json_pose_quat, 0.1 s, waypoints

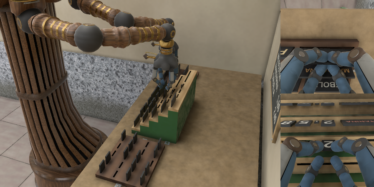R 724 -105 178, 1 1 -100, 77 64 1, 27, tips 0 -24 179, 24 0 179, 0 23 179, -24 0 179. L 651 372 68, 7 -1 -100, -65 76 -5, 6, tips 0 13 176, 11 2 175, -2 -13 176, -13 -2 177. Base. Camera 972 -1360 880, -25 82 -51, 96 29 -1
{"right": {"position": [0.724, -0.105, 0.178], "rotation": [0.001, 0.427, 0.904, 0.005], "gripper": 0.027, "thumb": [0.000, -0.024, 0.179], "index": [0.024, 0.000, 0.179], "middle": [0.000, 0.023, 0.179], "ring": [-0.024, 0.000, 0.179]}, "left": {"position": [0.651, 0.372, 0.068], "rotation": [0.031, -0.345, 0.938, -0.015], "gripper": 0.006, "thumb": [0.000, 0.013, 0.176], "index": [0.011, 0.002, 0.175], "middle": [-0.002, -0.013, 0.176], "ring": [-0.013, -0.002, 0.177]}, "base": [0.000, 0.000, 0.000]}

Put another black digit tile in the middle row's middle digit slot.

{"right": {"position": [0.715, -0.132, 0.185], "rotation": [0.000, 0.429, 0.904, 0.004], "thumb": [0.000, -0.024, 0.178], "index": [0.023, 0.000, 0.178], "middle": [0.000, 0.024, 0.178]}, "left": {"position": [0.651, 0.370, 0.100], "rotation": [0.030, -0.345, 0.938, -0.015], "gripper": 0.000, "thumb": [0.000, -0.004, 0.165], "index": [-0.011, -0.001, 0.160], "middle": [0.001, 0.012, 0.159], "ring": [0.013, 0.001, 0.159]}}
